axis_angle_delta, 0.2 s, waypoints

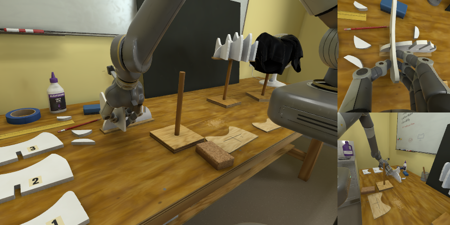R 545 368 76, 55 -13 -82, -3 -99 13, 3, tips 0 -17 175, 30 10 177, 0 10 177, -30 9 178. Camera -52 648 359, 71 -59 -37, -62 -78 6

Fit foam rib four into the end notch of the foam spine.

position: 0.0 0.0 -0.5; gripper: 0.0; thumb: 0.0 1.0 -0.4; index: 0.0 -0.6 -0.2; middle: 0.0 -0.6 -0.3; ring: 0.0 -0.6 -0.3
